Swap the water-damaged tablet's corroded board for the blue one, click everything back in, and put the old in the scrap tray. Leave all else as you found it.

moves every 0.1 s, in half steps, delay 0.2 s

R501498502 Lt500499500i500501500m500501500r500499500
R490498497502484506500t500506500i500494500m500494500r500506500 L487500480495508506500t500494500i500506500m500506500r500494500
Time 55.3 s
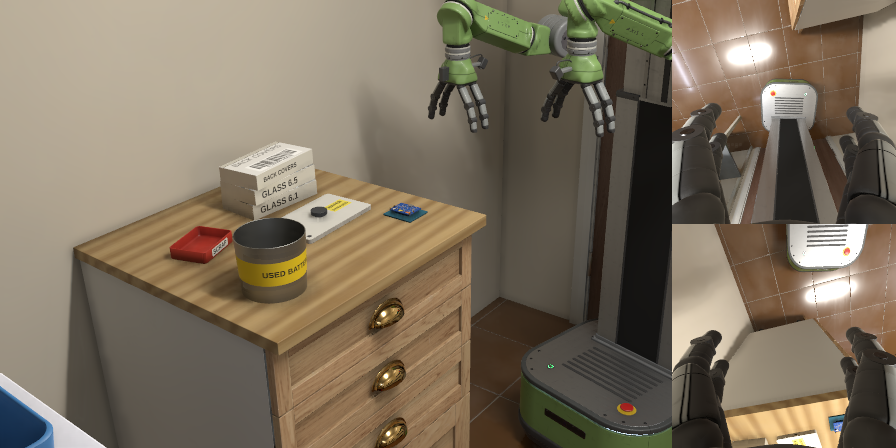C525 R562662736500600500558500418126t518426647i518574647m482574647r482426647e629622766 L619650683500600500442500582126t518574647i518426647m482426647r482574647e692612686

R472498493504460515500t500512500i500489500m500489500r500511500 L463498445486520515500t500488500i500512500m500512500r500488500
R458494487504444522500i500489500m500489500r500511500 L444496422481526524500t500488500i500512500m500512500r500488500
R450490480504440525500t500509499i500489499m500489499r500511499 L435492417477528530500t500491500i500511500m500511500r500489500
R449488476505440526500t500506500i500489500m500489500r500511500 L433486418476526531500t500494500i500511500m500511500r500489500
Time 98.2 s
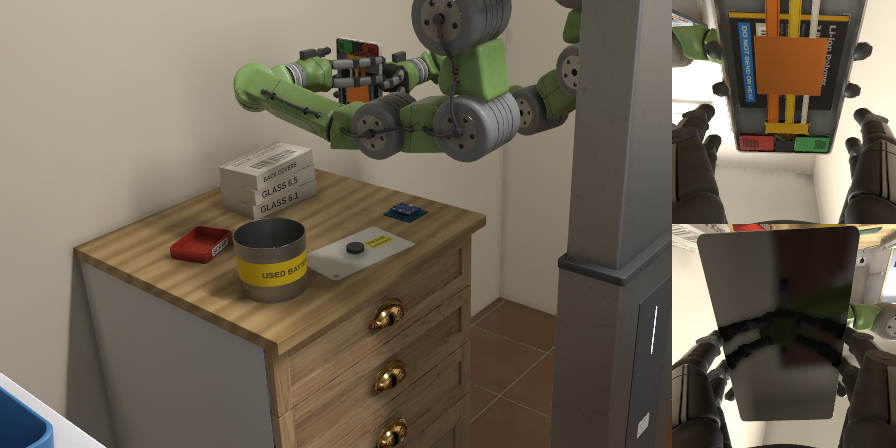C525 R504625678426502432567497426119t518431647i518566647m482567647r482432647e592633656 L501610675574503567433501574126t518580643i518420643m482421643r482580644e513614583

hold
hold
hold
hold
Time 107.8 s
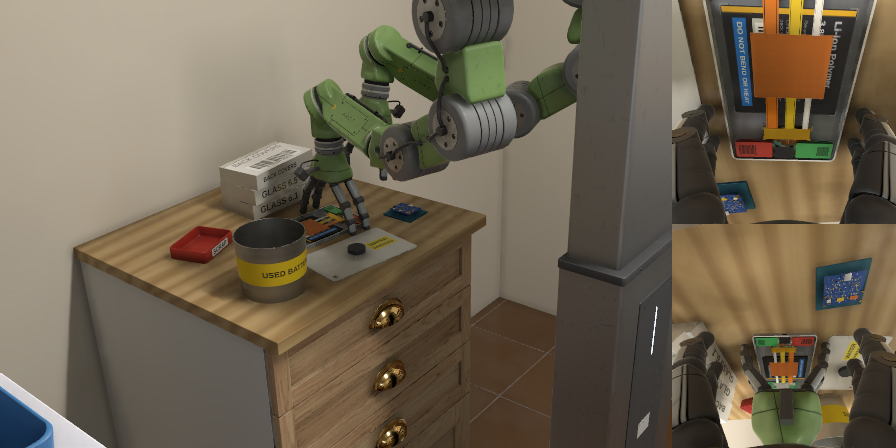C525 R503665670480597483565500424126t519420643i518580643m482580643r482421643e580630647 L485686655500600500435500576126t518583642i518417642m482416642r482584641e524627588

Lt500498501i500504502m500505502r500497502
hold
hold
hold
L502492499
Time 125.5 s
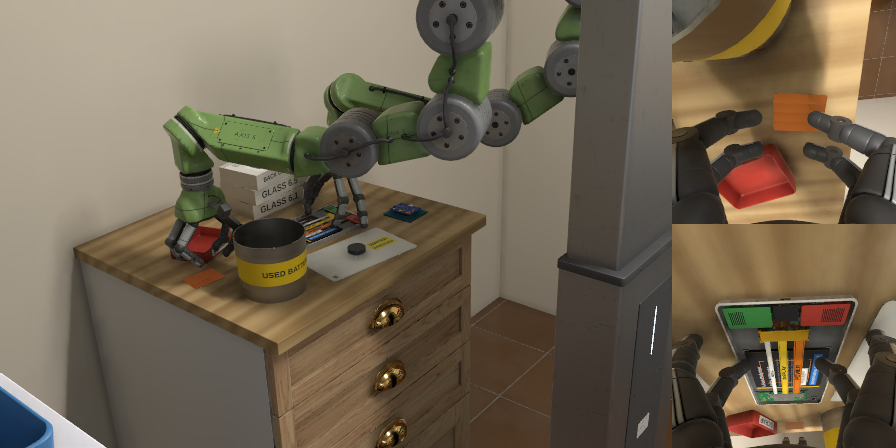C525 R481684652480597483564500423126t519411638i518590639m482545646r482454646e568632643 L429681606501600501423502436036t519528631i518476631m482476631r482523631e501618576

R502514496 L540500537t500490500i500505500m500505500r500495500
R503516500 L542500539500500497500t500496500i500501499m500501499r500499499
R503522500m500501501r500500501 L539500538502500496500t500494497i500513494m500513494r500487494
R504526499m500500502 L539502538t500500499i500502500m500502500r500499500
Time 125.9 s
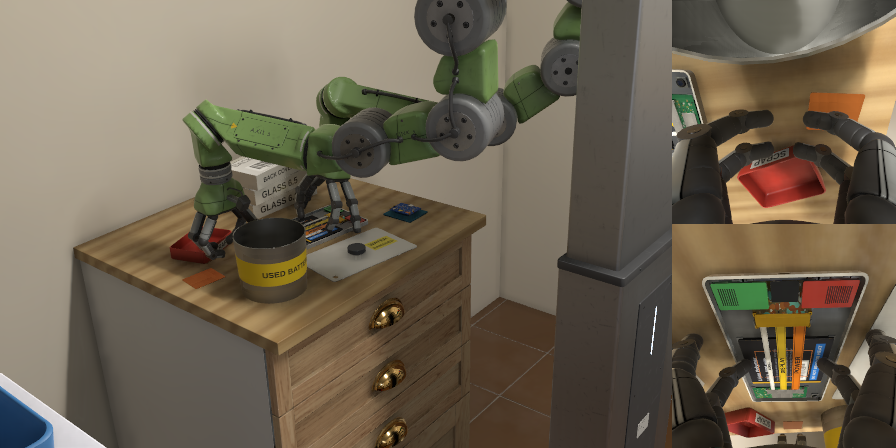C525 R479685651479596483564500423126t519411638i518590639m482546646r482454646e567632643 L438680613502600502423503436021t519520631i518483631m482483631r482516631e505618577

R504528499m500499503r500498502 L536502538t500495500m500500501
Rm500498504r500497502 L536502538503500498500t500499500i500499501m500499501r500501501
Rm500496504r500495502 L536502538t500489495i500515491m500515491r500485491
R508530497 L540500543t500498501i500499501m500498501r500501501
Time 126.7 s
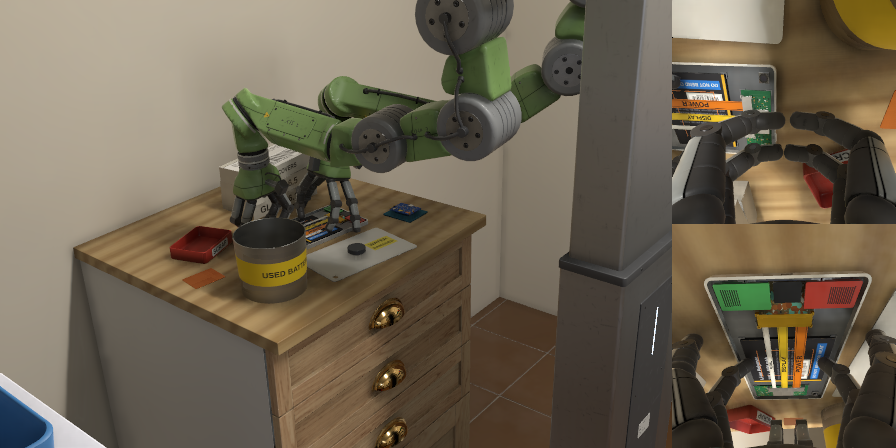C525 R479685651478596482564500423126t519411638i518590639m482547648r482456648e566631643 L454681629505600504423506436010t519514630i518488630m482487630r482512630e513619581

R505532496 L518514521
L510524510
L502524503
hold
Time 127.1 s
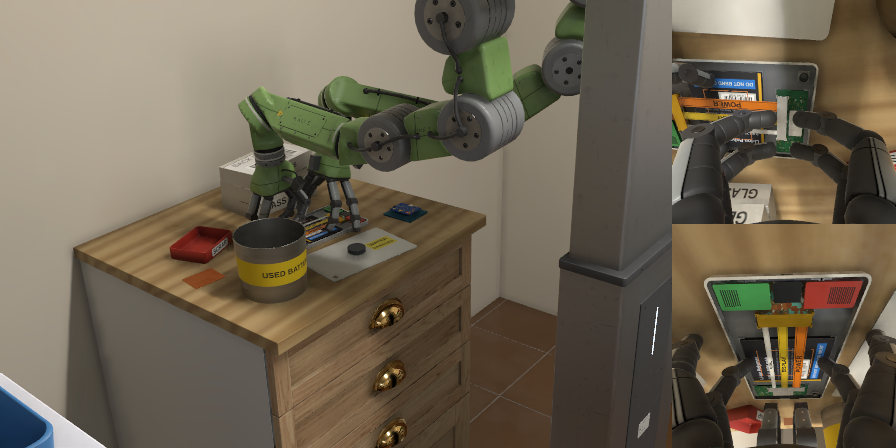C525 R479685651478596482564500423126t519411638i518590639m482547648r482456648e566631643 L460683635506600505424508436014t519515631i518485631m482485631r482514631e514620582

L496504501
hold
hold
L497508500500500497500
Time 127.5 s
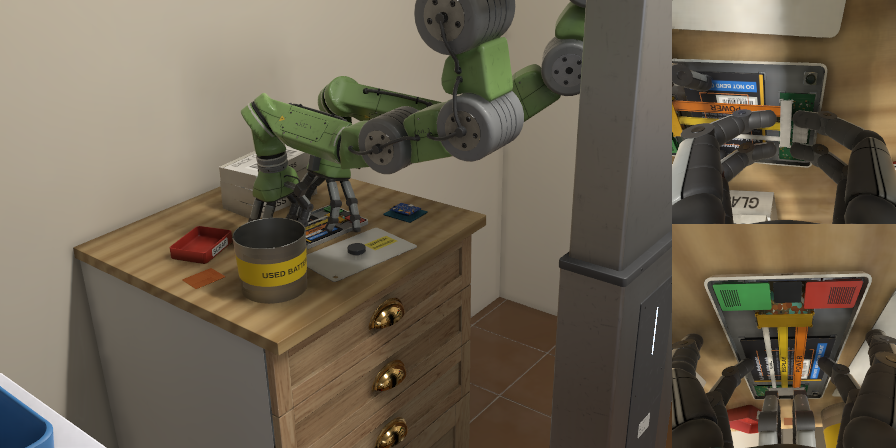C525 R479685651478596482564500423126t519411638i518590639m482547648r482456648e566631643 L460685635506600505424508436014t519515631i518485631m482485631r482515631e514620582

L496514498
L496514498
L497512500
L497512500
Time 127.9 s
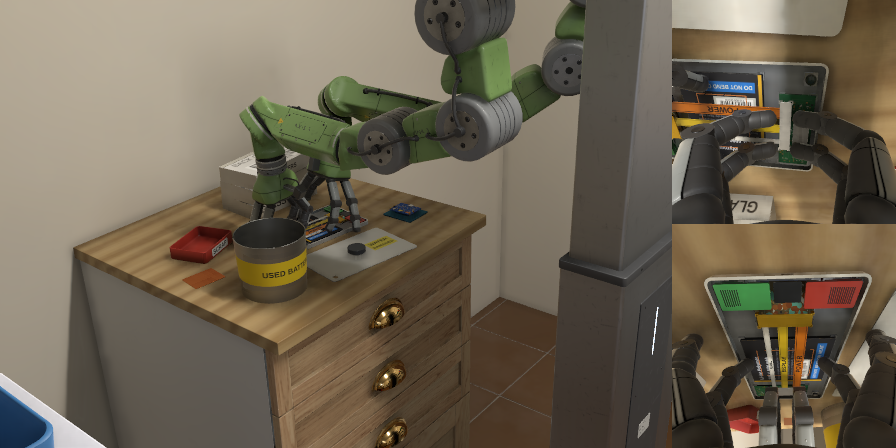C525 R479685651478596482564500423126t519411638i518590639m482547648r482456648e566631643 L460687635507600506424509436014t519515631i518485631m482485631r482515631e514621582

L497512500
L499512498
L500514500
L500514500r500502501
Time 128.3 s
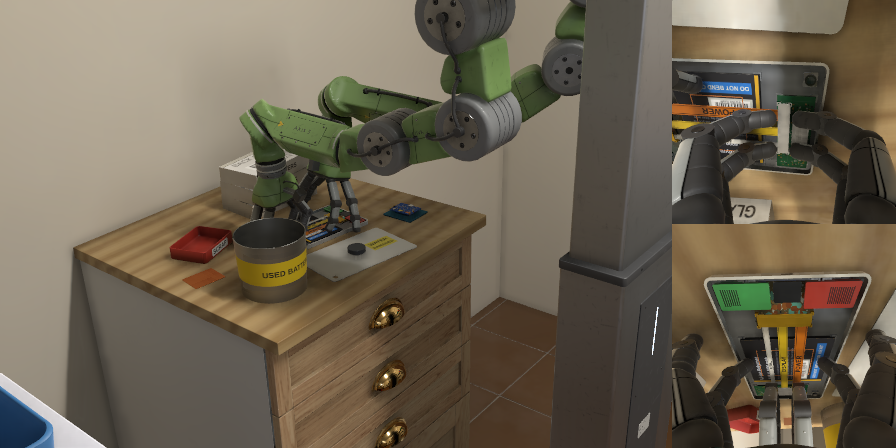C525 R479685651478596482564500423126t519411638i518590639m482547648r482456648e566631643 L460688635506600506424509436014t519515630i518485631m482485631r482514630e514621582

hold
L500514500
Lr500502502
Lt500498501i500502500m500503500r500499501
Lt500496501i500505500m500505500r500497501
Lr500496501
Lt500496501i500505500m500505500
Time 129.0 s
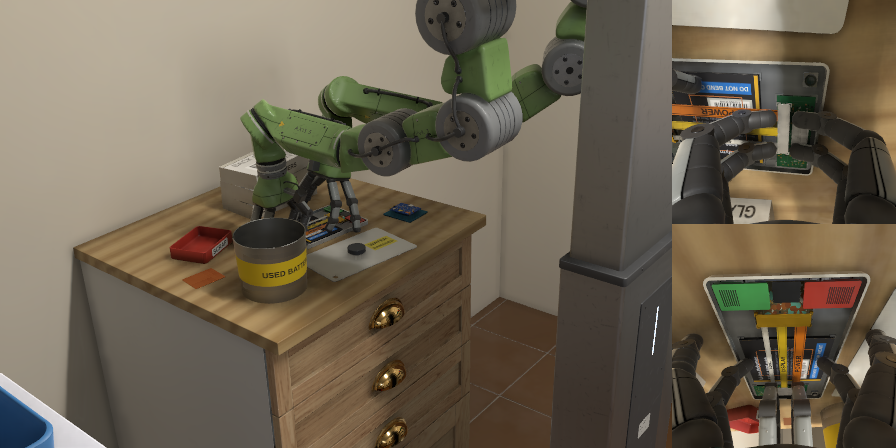C525 R479685651478596482564500423126t519411638i518590639m482546648r482455648e566631643 L460688635506600506424508436011t519513630i518486630m482487630r482513630e514621582

Lt500496501i500499500m500499500r500496501
Li500499500m500499500r500496500
Lt500502500r500496500
Lr500496500
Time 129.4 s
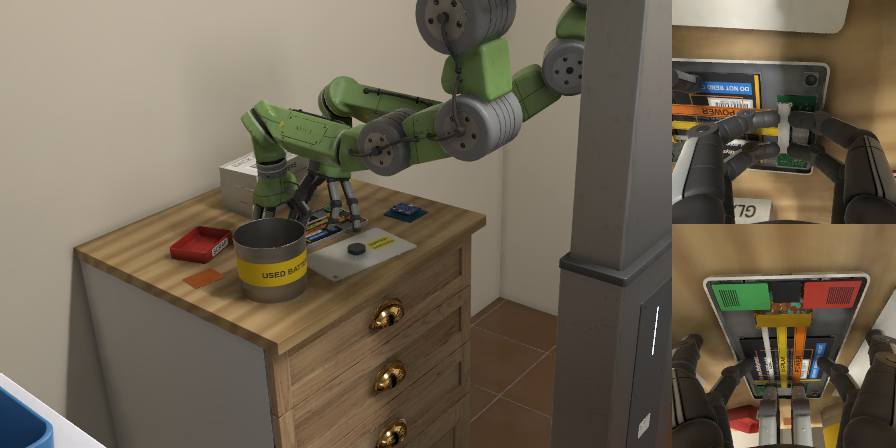C525 R479685651478596482564500423126t519411638i518590639m482546648r482455648e566631643 L460688635506600505424508436006t519510630i518487631m482487631r482510630e514621582

Lr500498500
Lt500497499i500504498m500505498r500496498
Lt500495499i500505498r500495498
hold
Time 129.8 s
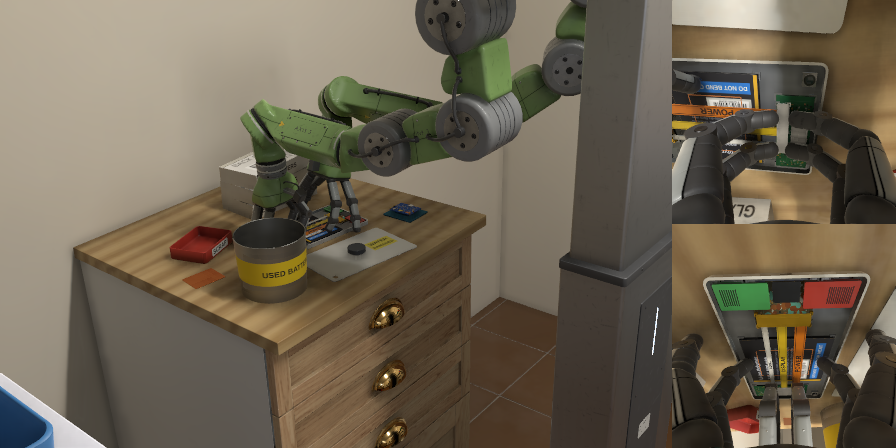C525 R479685651478596482564500423126t519411638i518590639m482546648r482455648e566631643 L460688635506600506424508436008t519512630i518487630m482487631r482509630e514621582

Lt500497499i500505498m500506497r500495498
Lt500498499
hold
Lm500505498
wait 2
L500512500496500501500
L501508502492500506500
L501504502490500507500
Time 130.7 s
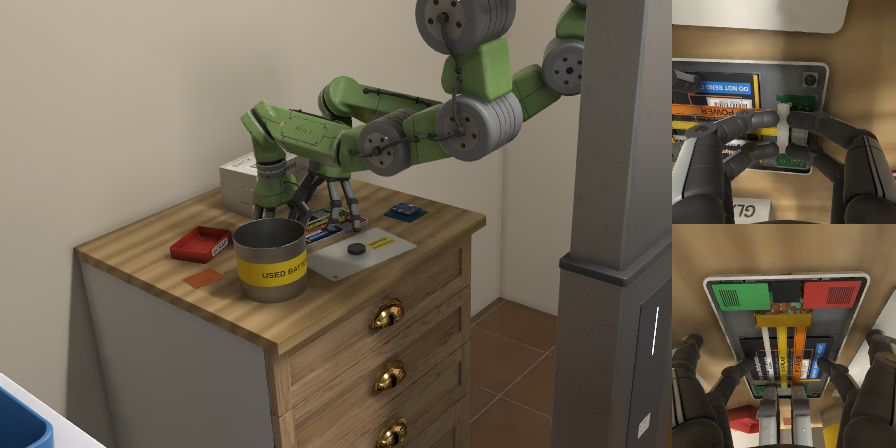C525 R479685651478596482564500423126t519411638i518590639m482546648r482455648e566631643 L460688635505600505424507436006t519510630i518488630m482488630r482510630e514621582

L501502502492500509500
L500500500493500508500i500504498
L500498500494500505500t500497498m500504498
L500496500495500504500
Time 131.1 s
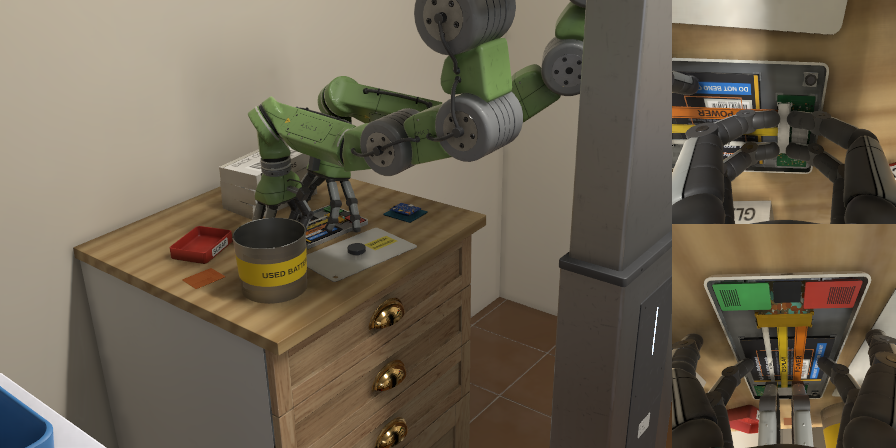C525 R479685651478596482564500423126t519411638i518590639m482547648r482456648e566631643 L460688635499600500424499436006t519510630i518489630m482488630r482510631e516622583

L500494500497500502500r500494496
L500496500497500502500
L497494500
L497492500500500500500
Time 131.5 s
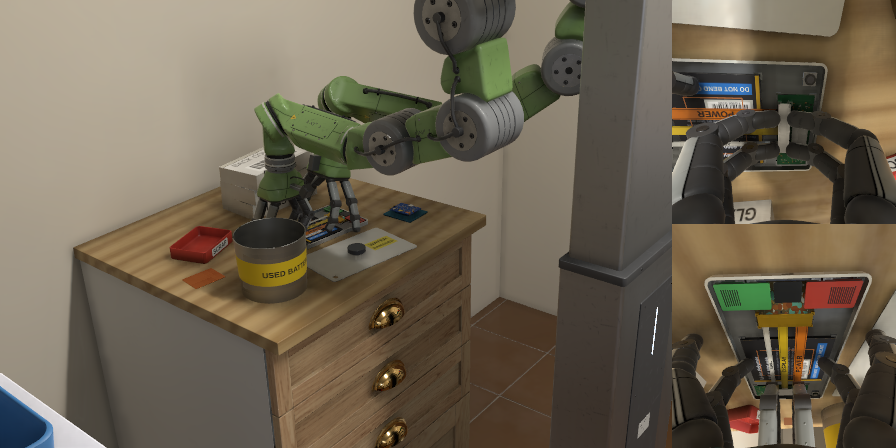C525 R479685651478596482564500423126t519411638i518590639m482547648r482456648e566631643 L460687635496600496424495436006t519510630i518488630m482488630r482510631e516621583

L497488500505500496500t500497498
L497486500507500492500
L496488498507500492500
L497494500504500495500
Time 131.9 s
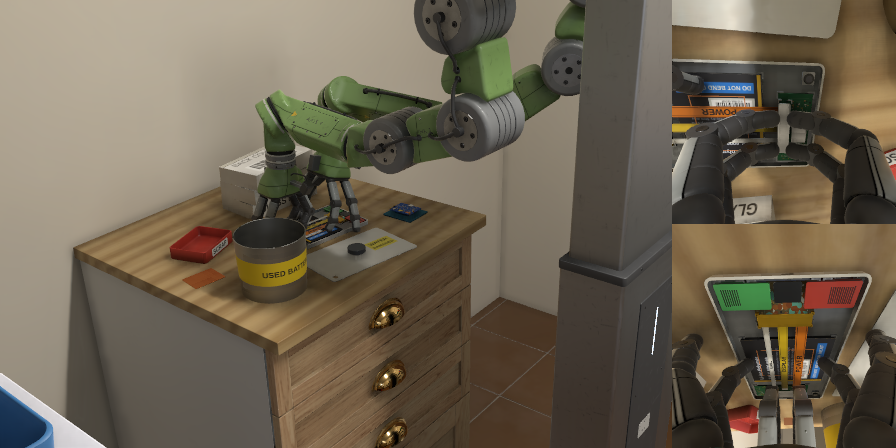C525 R479685651478596482564500423126t519411638i518590639m482547648r482456648e566631643 L460684635498600499424498436006t518510630i518488630m482488630r482510630e516620583

L497498500
hold
hold
hold
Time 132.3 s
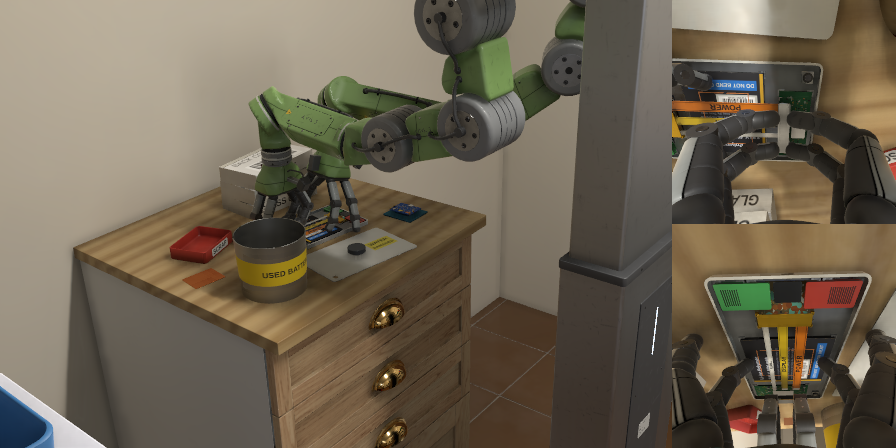C525 R479685651478596482564500423126t519411638i518590639m482547648r482456648e566631643 L460683635500600500424500436006t518510630i518488630m482488630r482510630e516620583

hold
L499504498
hold
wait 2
R508516497 L482504486500486500500
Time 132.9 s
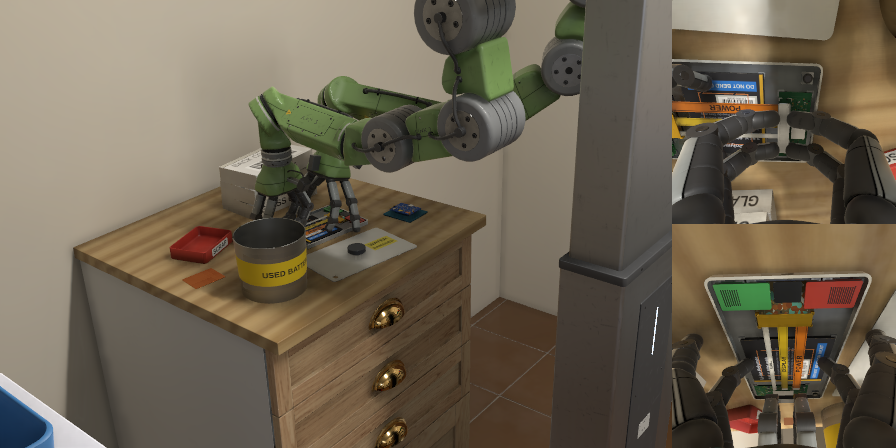C525 R479685651478596482564500423126t519411638i518590639m482547648r482456648e566631643 L460684635500600500424500436006t518510630i518488630m482488630r482510630e516620582

R508498497 L466506475500474500500
R511482504 L459506468500466500500
R518466511506500498500m500503495r500501497 L462504469500466500500
R528458517510500490500m500502496r500502498 L465500466500466500500
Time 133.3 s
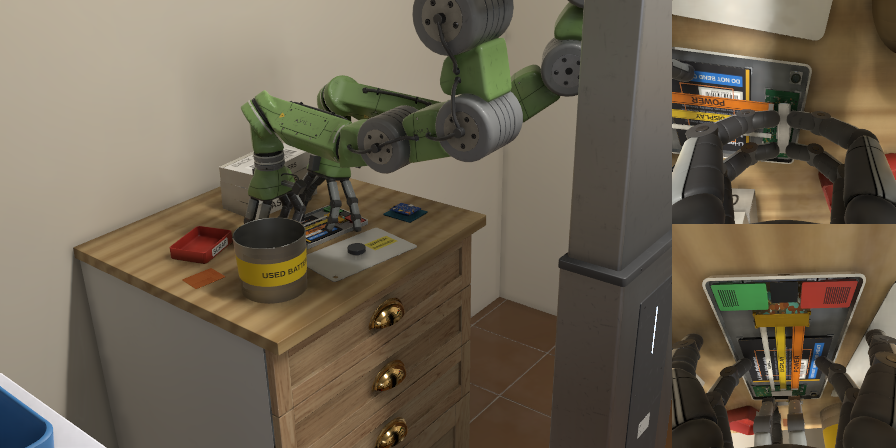C525 R480683652480597483564500423126t519411638i518590639m482544650r482451648e567631643 L453685630501600500437501423006t518510630i518488630m482488630r482510630e514620582

R532462519517500480500m500502497 L468500467498466501500
R527466520522500473500m500501500 L468502467498466501500
R523470518524500472500e465474494 L465506466498468501500
R514480512516500481500e475484496 L463508468501468502500
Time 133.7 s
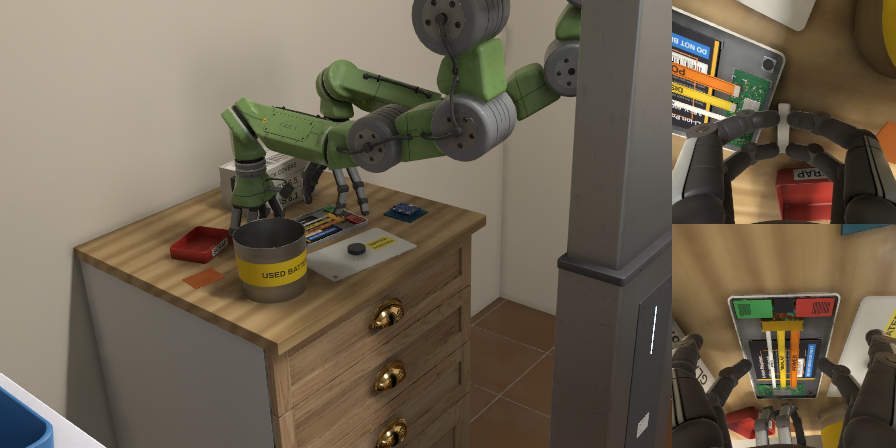C525 R486675656494600495564500423126t519411638i518590639m482546646r482454646e565628642 L446685623501600500457500410006t518510630i518488630m482488630r482510630e510618581

R506494505 L464506472501468502500
L476510478498476501500
L489514488498486501500
L499516496
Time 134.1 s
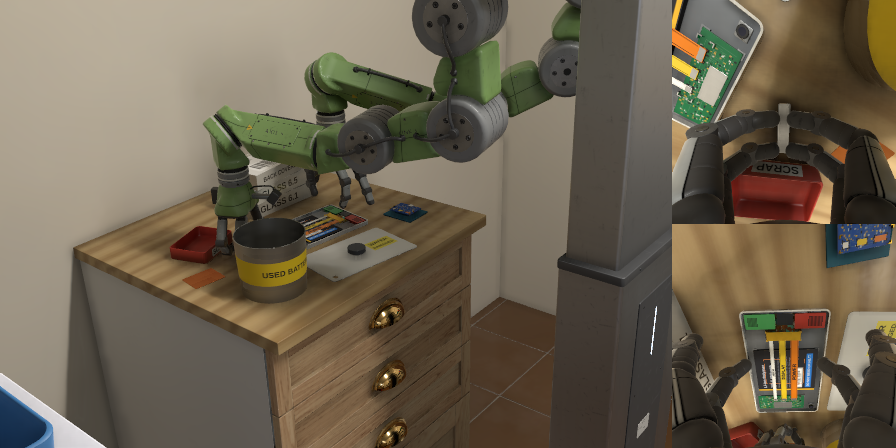C525 R487674657500600500564500423126t519411638i518590639m482546646r482454646e562626642 L439688618501600500475500403006t518510630i518488630m482488630r482510630e506618580

L502510499i500503499m500503499
hold
hold
hold
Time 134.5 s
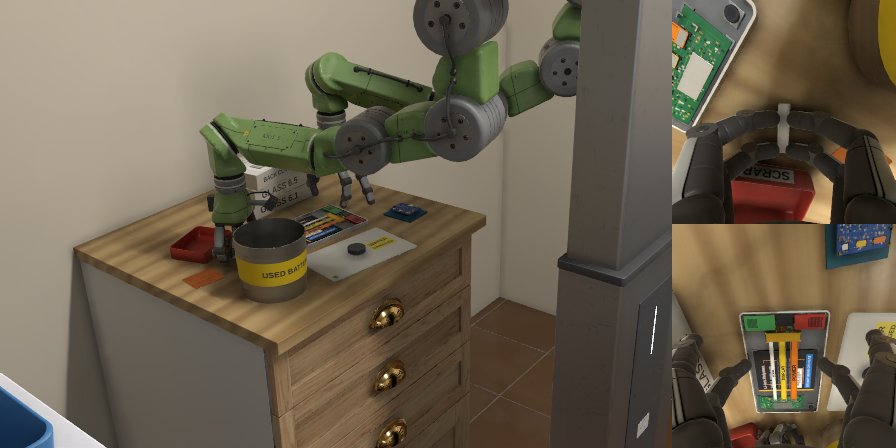C525 R487674657500600500564500423126t519411638i518590639m482546646r482454646e562626642 L438690618500600500476500403005t518509630i518488631m482488631r482509630e505619580

hold
hold
L506498501
R506498501 L508496501t500497498i500504497m500504498
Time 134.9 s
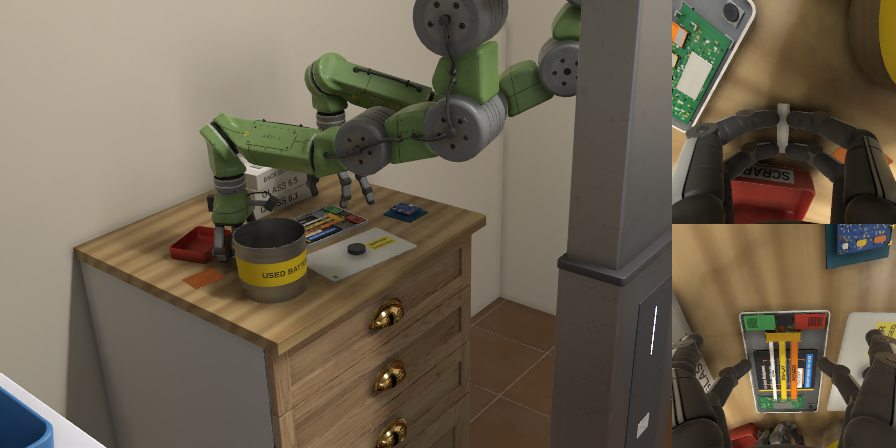C525 R487674657500600500564500423126t519411638i518590639m482546646r482454646e562626642 L438690618500600500476500403005t518509630i518488631m482488631r482509630e505619580

hold
hold
hold
Lt500498499i500504498r500496498
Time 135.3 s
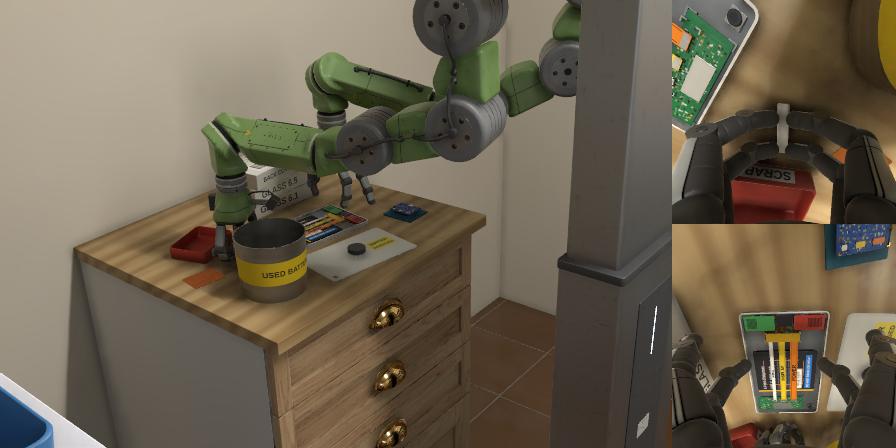C525 R487674657500600500564500423126t519411638i518590639m482546646r482454646e562626642 L439689618500600500476500403005t518509629i518488631m482488631r482509630e506619580

Lt500499499i500502499m500501499r500498499
Lt500501500i500499500m500499500r500501500
hold
Lt500502500i500497500m500498500r500503500
Lt500503500i500497500m500497500r500503500
Lt500509501i500492500m500492500r500509501
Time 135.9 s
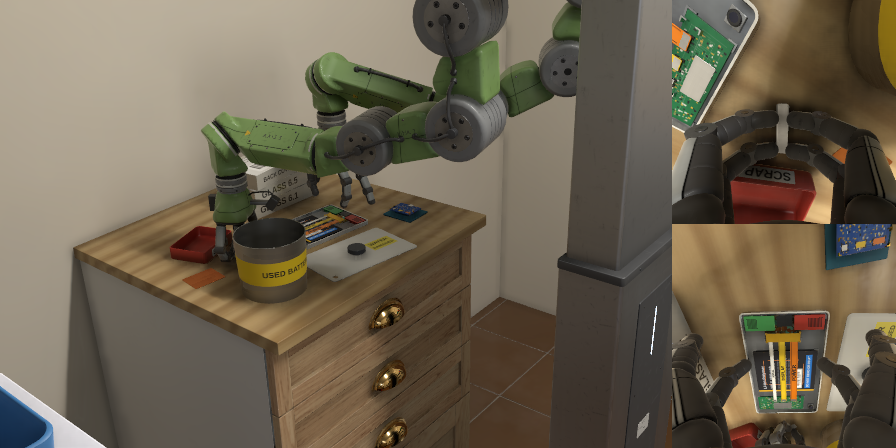C525 R487674657500600500564500423126t519411638i518590639m482546646r482454646e562626642 L439689618500600500476500403008t518510629i518486631m482486631r482511630e506619580

Lt500514501i500488500m500488500r500514501
Li500490500
Lt500508501i500494500
Lt500503500
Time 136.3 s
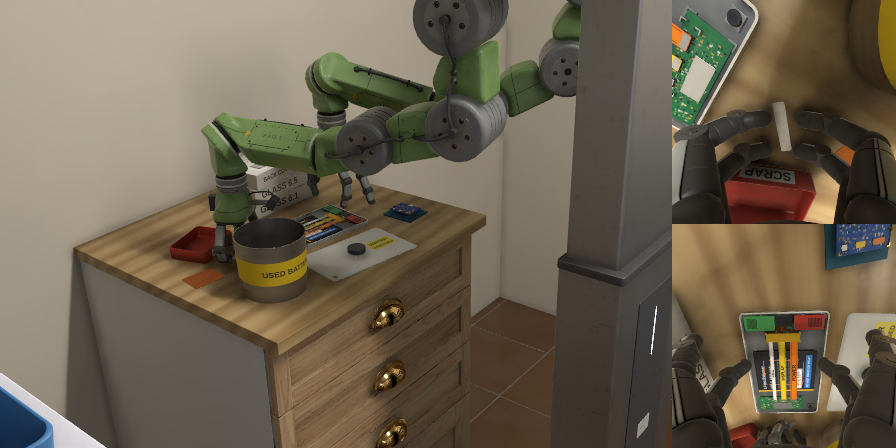C525 R487674657500600500564500423126t519411638i518590639m482546646r482454646e562626642 L439689618500600500476500403032t518524630i518475631m482476631r482523631e506619580

hold
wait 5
L503492500
L503484500
L503462500
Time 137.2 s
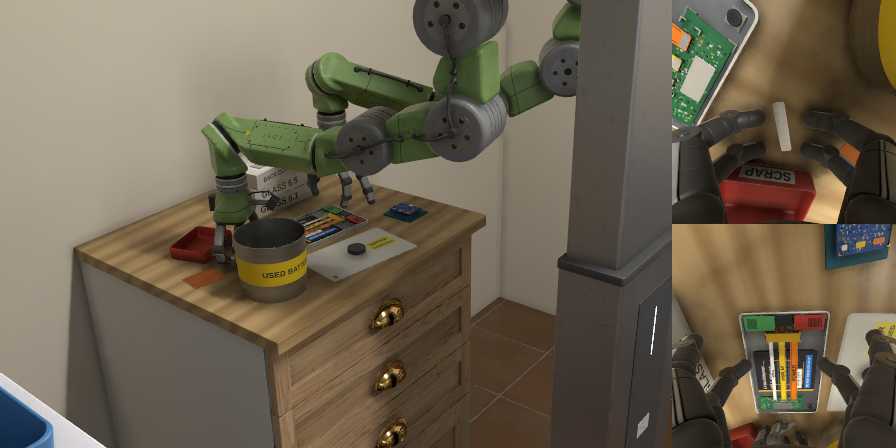C525 R487674657500600500564500423126t519411638i518590639m482546646r482454646e562626642 L439689618500600500476500403035t518526630i518475631m482474631r482525631e506619580

L503444498
L502452499
hold
L503496500
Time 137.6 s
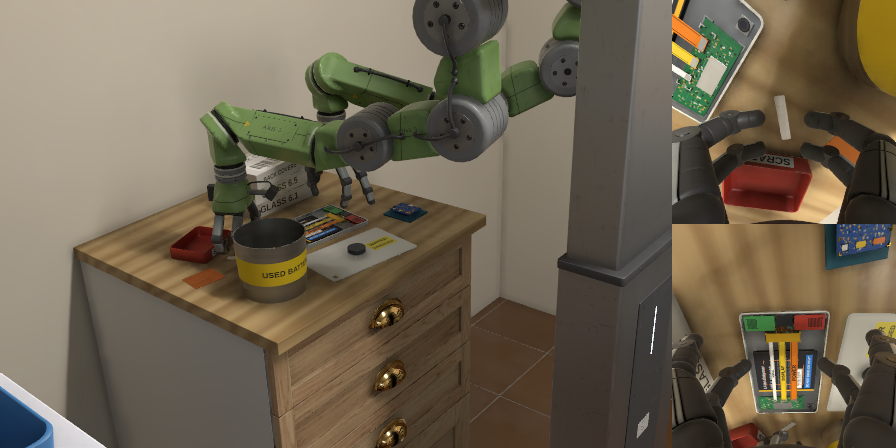C525 R487674657500600500564500423126t519411638i518590639m482546646r482454646e562626642 L439680618500600500476500403035t518526630i518475631m482474631r482525631e506616579

hold
L503498500
Rt500501501i500498501m500504501r500497501
Rt500506504i500493504m500512502r500488502
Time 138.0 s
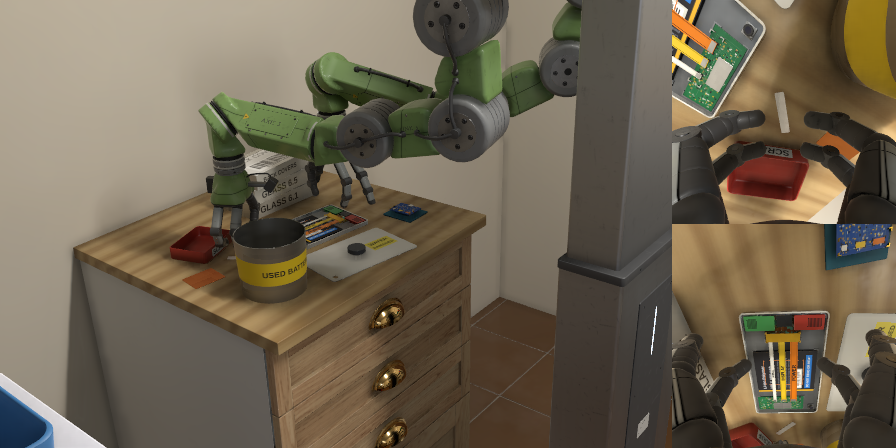C525 R487674657500600500564500423126t519411638i518590639m482546646r482454646e562626642 L439680618500600500476500403035t518526630i518475631m482474631r482525631e506616580

Rt500511506i500488506m500521501r500479501
Rt500513507i500487507m500523500r500477500
Ri500490505m500517498r500483498
hold
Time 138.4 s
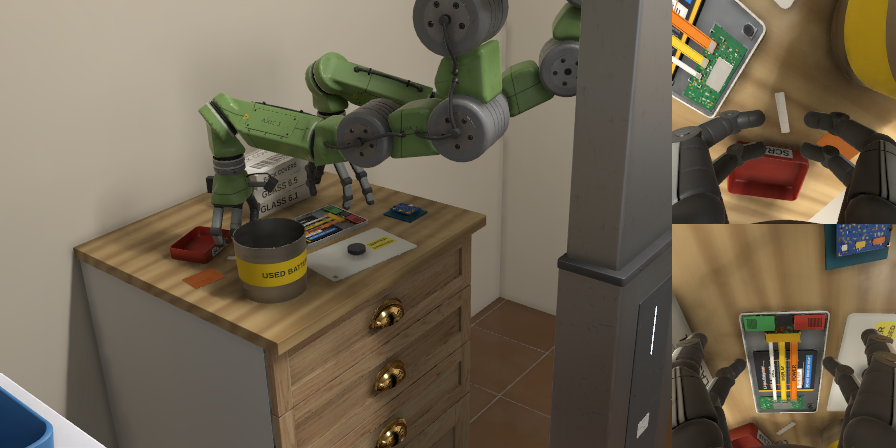C525 R487674657500600500564500423126t519419643i518582643m482561648r482439648e562626642 L439680618500600500476500403035t518526630i518475631m482474631r482525631e506616580

Rt500502501m500503499r500497499
hold
L503494500
L503468500
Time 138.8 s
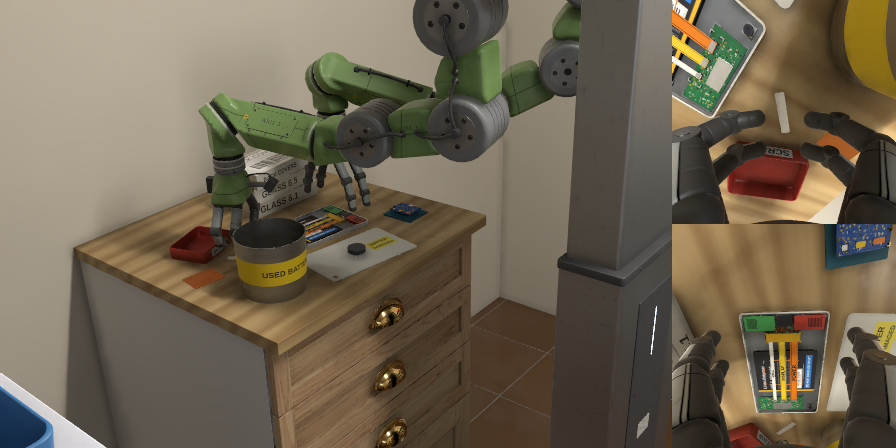C525 R487674657500600500564500423126t519426647i518575646m482574646r482426646e562626642 L439680618500600500476500403035t518526630i518475631m482474631r482525631e506616580

L503436500
L503416500e495470504
L504416499e492472503
L503444500e492480503
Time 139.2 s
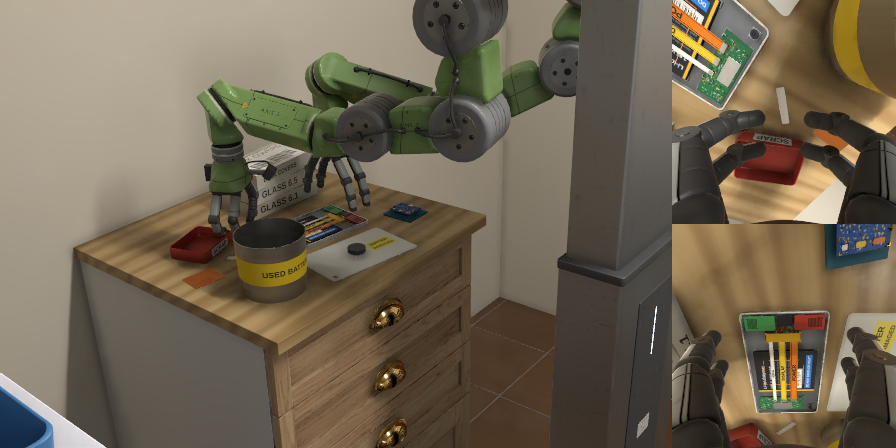C525 R487674657500600500564500423126t519426647i518575646m482574646r482426646e562626642 L439670618500600500476500403035t518526630i518474631m482474631r482525631e506612580

L502478499e494490502
Le497498502
hold
Lt500507507i500509504m500509504r500492504
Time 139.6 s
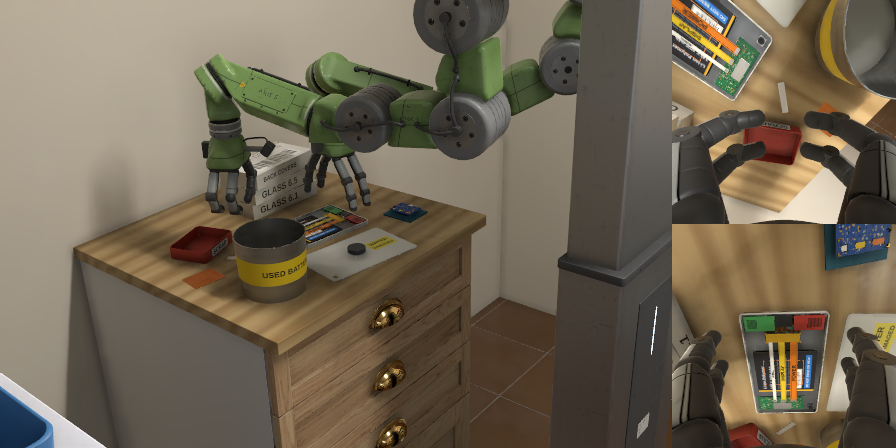C525 R487674657500600500564500423126t519426647i518575646m482574646r482426646e562625642 L439663618500600500476500403035t518526630i518474631m482474631r482525631e506609580

Lt500518515i500498506m500501506r500499506
Lt500526513i500491506r500501506
Lt500531508i500485506m500493506r500507506
Lt500534500i500481504m500493505r500508505
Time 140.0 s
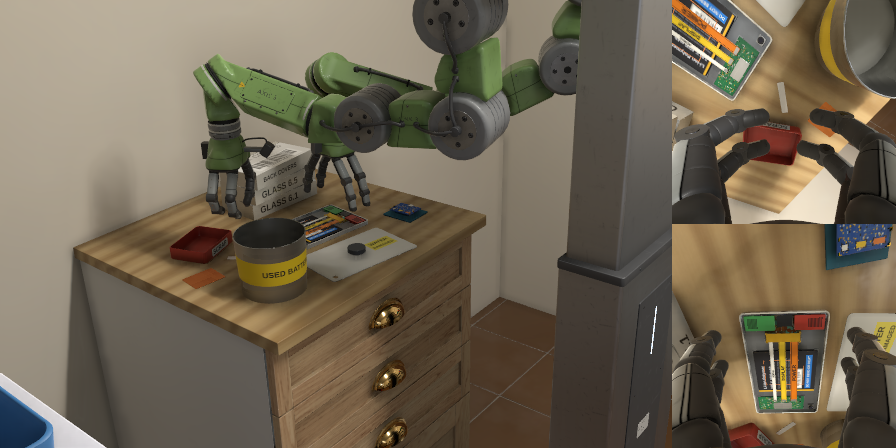C525 R487674657500600500564500423126t519426647i518575646m482574646r482426646e562625642 L439663618500600500476500403059t519546644i518472637m482476637r482524637e506609580

Lt500532496i500484503m500493505r500508505
Lt500527493i500486503m500492505r500508505
Li500489502m500492504r500508504
Li500491503m500492504r500508504
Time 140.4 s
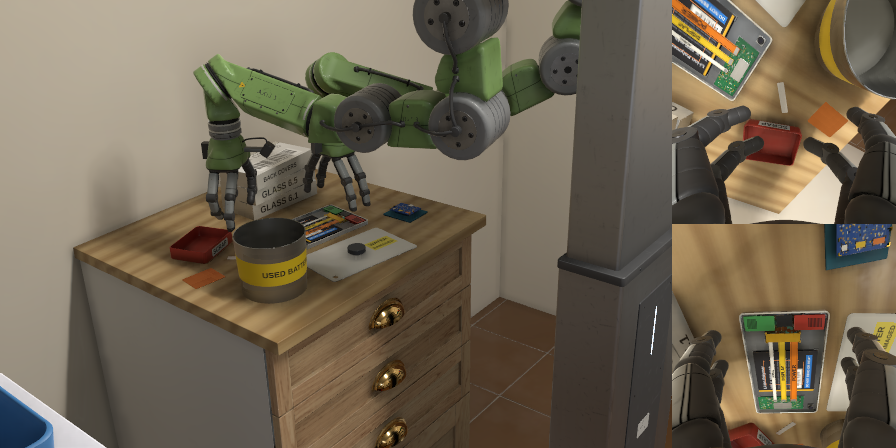C525 R487674657500600500564500423126t519426647i518575646m482574646r482426646e562625642 L439663618500600500476500403110t519581642i518455641m482468642r482533642e506609580

Li500491502m500494503
Lt500502500i500491502
Lt500502499i500491501
Lt500502499i500491501
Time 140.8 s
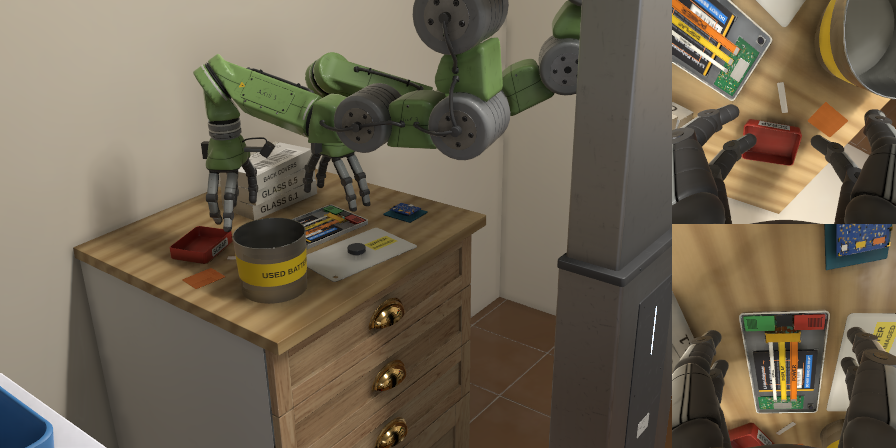C525 R487674657500600500564500423126t519426647i518575646m482574646r482426646e562625642 L439663618500600500476500403126t519589639i518443644m482460647r482540646e506609580

R503496500t500502500i500497500m500497500r500503500 Lt500500499i500491500
R503478500t500508500i500492500m500492500r500508500 Lt500499500i500491500
R503458500t500512500i500488500m500488500r500512500 Li500491499
R503456500502504499500t500511500i500488500m500488500r500512500 Li500491499
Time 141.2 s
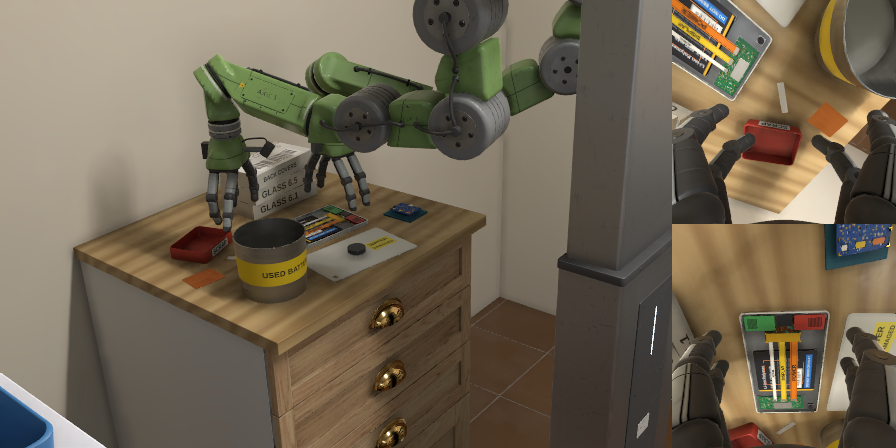C525 R487671657500600500564500423122t519431647i518569647m482569647r482431647e562625642 L439663618500600500476500403126t519590638i518431645m482459647r482541646e506609580

R504470499502508499500t500509500i500489500m500488500r500512500 Li500491498
R504480499500514500500t500506500i500489500m500488500r500512500 Li500491498
R504484499500520500500t500505500i500489500m500488500r500512500 L504496502i500491497
R504486499500522500500t500505500i500489500m500488500r500512500 L508490504502512499500i500492497
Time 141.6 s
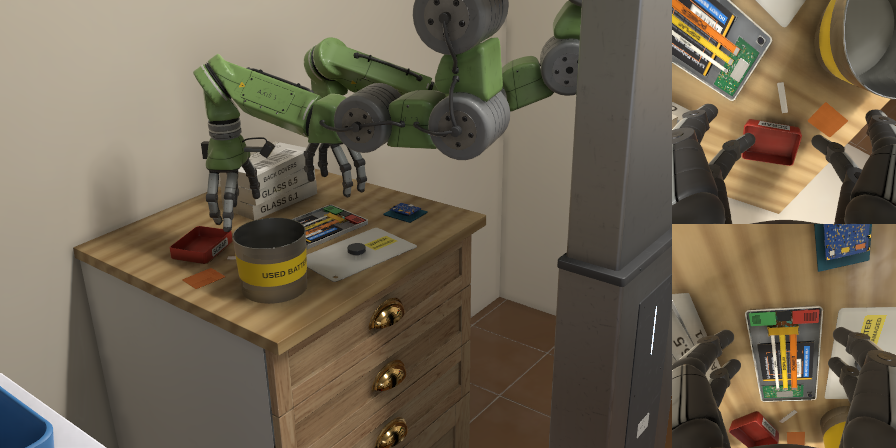C525 R487665657500600500558500419097t519442647i518555647m482554647r482446647e561622642 L439663618500600500476500403126t519590638i518419642m482459647r482541646e506609580

R506488498500522500500t500507500i500489500m500488500r500512500 L512486506504524499500i500492497
R509490498500524500500t500508500i500488500m500488500r500512500 L518488511504532499500
R510492497500524500500t500509500i500488500m500488500r500512500 L525492516504536499500
R509494496500524500500t500509500i500488500m500488500r500512500 L524494519504538499500
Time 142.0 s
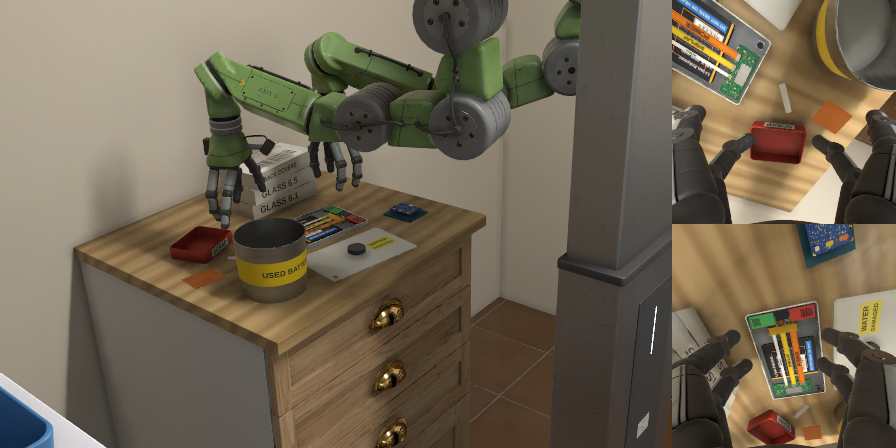C525 R488663657500600500544500410075t519451647i518542647m482540647r482460647e562620642 L441661620501600502460502408126t519590638i518410639m482459647r482541646e506609580

R509496496500522500500t500509500i500488500m500488500r500512500 L524498519504538499500
R508496497500522500500t500509500i500488500m500488500r500512500 L523500518504538499500
R509498498500524500500t500511500i500488500m500488500r500512500e502502499 L522500516506540498500
R508498497500524500500t500512500i500487500m500488500r500512500e502502499 L521498514505540496500
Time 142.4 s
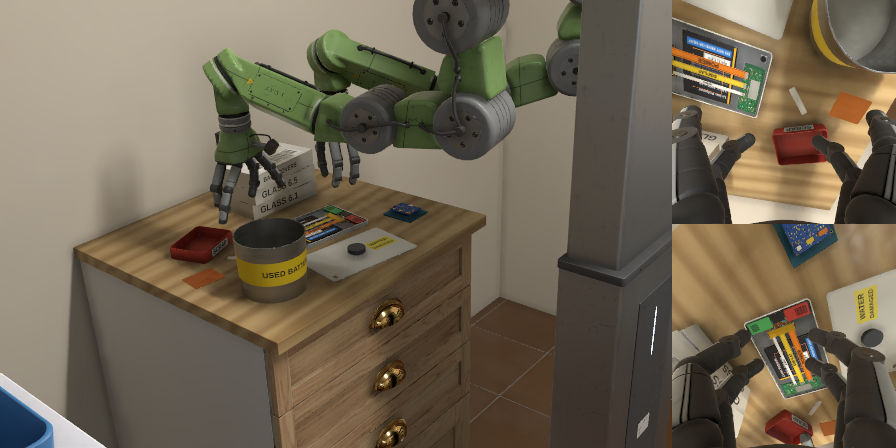C525 R489662656500600500528500404051t519462647i518528647m482526647r482474647e563619641 L446661624503600505436505423126t519590638i518410639m482459647r482541646e509610580

R508500497500522500500t500512500i500488500m500493500r500507500e502502499 L522498516503538498500
R508498497500522500500t500513500i500494500m500494500r500506500 L522496516504538499500
R509500498502524499500t500513500i500495500m500496500r500504500 L524498515504538499500
R508498497502524499500t500505499i500492498m500492498r500508498 L522498516504538499500
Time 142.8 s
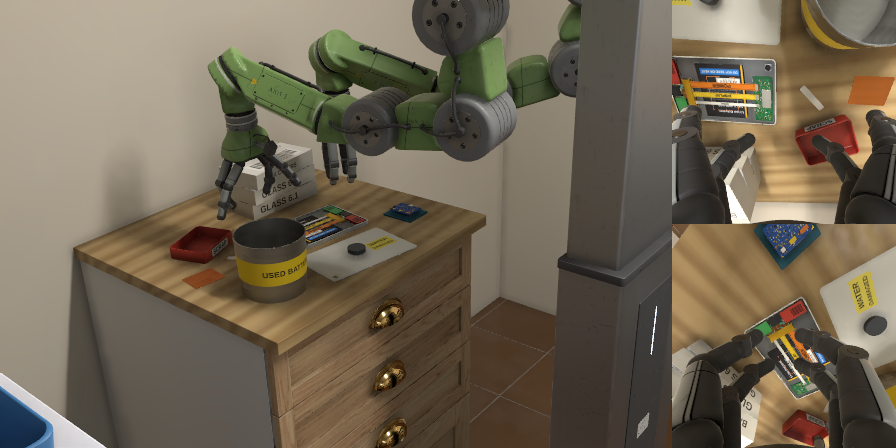C525 R490663656500600501514500401026t519475647i518517647m482518647r482482647e564619641 L449661627506600506419508441126t519590638i518410639m482459647r482541646e509611580

R508498497500524500500t500518492i500472487m500472487r500528487 L522500516506538498500
R508498497500524500500t500504500i500500499m500499500r500501500 L522500516506538498500
R506498498500524500500t500514495i500485493m500485493r500515493 L522498516504538499500
R506500498500522500500t500497503i500513505m500509503r500491503 L522498516504538499500
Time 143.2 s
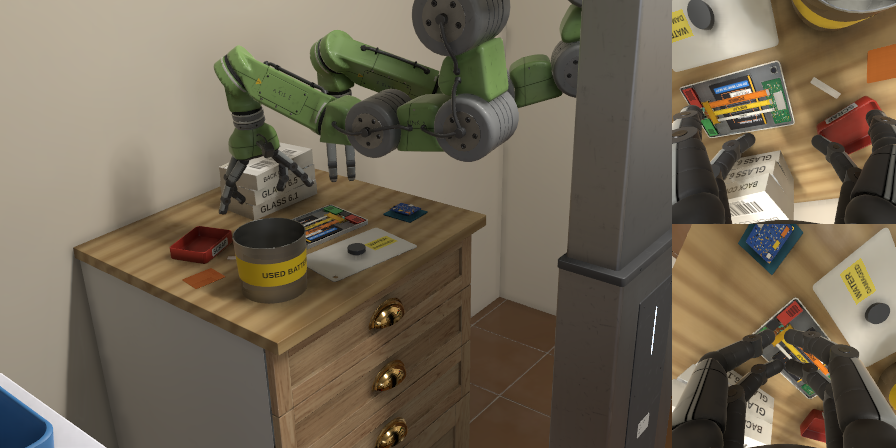C525 R491662655501600501496501400000t519489644i518502641m482506643r482494643e565618640 L453661630509599508407511466126t519590638i518410639m482459647r482541646e510612581

R509498498500522500500 L522498516507538500500
R509500498500524500500r500492503 L522498516508536501500
R508498497501524502500 L524498515508536501500
R508498497501522502500 L524498515508538501500
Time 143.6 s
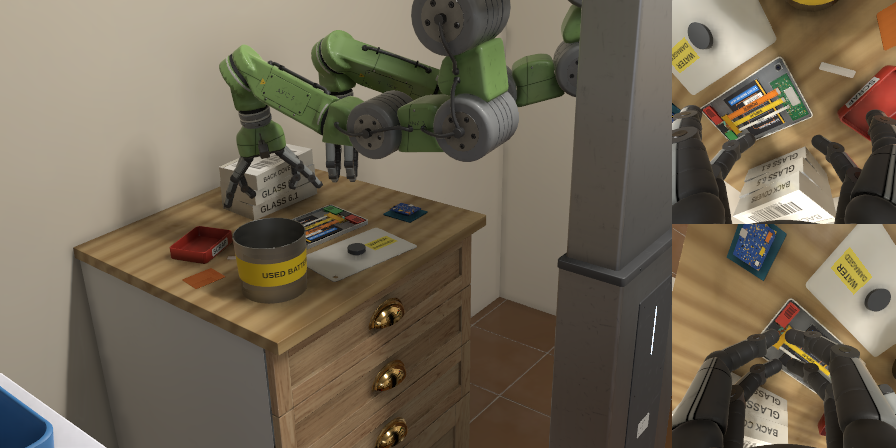C525 R492663655501600501480501402010t519487646i518513646m482513646r482487646e566618640 L457661633511599510401512493126t519590638i518410639m482459647r482541646e511613582

R508498497500522500500t500499500 L522500516508538501500
R506498498500524500500 L522498516508538501500
R506498498500524500500 L519498516508538501500
R508500497500524500500 L522498516510538503500
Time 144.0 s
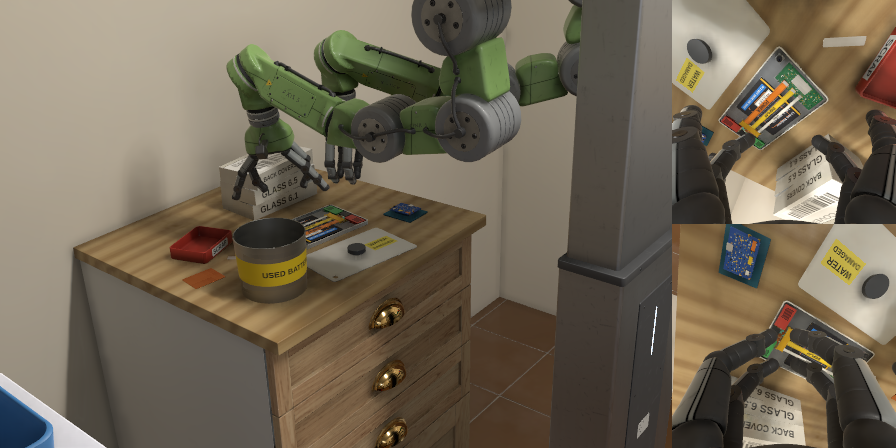C525 R493662654501600501462502408013t519486646i518514646m482514646r482486647e567617640 L462661637513598512403510524126t519590638i518410639m482459647r482541646e513615582

R508500497500524500500 L522498516510536503500
R509502496502524499500 L524498515508536501500
R509502496503522500500 L522498516508538501500
R509504496501522502500 L522500516508538501500
